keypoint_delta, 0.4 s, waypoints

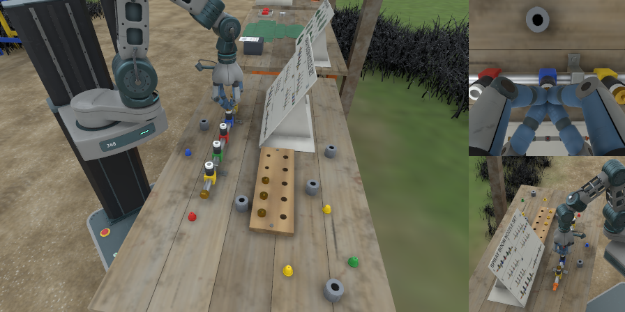R -29 482 853, 0 100 0, 82 0 58, 4, tips 0 -11 153, 12 0 154, 0 12 154, -11 0 154. Base. Camera 588, -1 65 76, 100 2 0

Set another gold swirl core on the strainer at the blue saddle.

R499503500505499502498499497t500515491i473500480m500474481r527500481
